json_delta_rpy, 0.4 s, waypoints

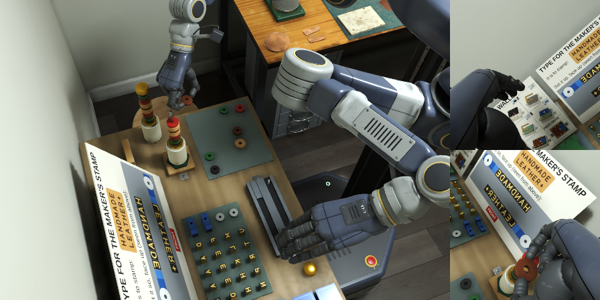R 500 -179 1071, -16 23 -96, 83 55 -1, 15, tips 17 26 107, 18 67 108, 6 44 65, -10 43 57, -22 41 52. L 420 319 1261, 25 -4 -97, -95 16 -26, 96, tips 15 12 123, 21 -106 124, 4 -106 125, -13 -107 122, -28 -104 102. Base. Camera 669 549 2022, -19 -50 -85, -94 35 0

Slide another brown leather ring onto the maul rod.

{"right": {"position": {"x": 46.2, "y": 15.1, "z": 3.0}, "rotation": {"roll": 0.1, "pitch": -0.1, "yaw": 0.1}, "grip": 0.00, "thumb": {"thumb_x": 0.0, "thumb_y": 3.0, "thumb_z": -1.1}, "index": {"index_x": -0.2, "index_y": -4.1, "index_z": -0.9}, "middle": {"middle_x": 0.0, "middle_y": 0.7, "middle_z": -0.2}, "ring": {"ring_x": -0.1, "ring_y": 0.2, "ring_z": 0.0}, "little": {"little_x": 0.0, "little_y": 0.0, "little_z": 1.0}}, "left": {"position": {"x": -0.4, "y": -0.1, "z": -0.1}, "rotation": {"roll": 0.0, "pitch": 0.3, "yaw": 0.2}}, "base": {"forward": 0.2, "left": 0.2, "turn_left": 0.0}}
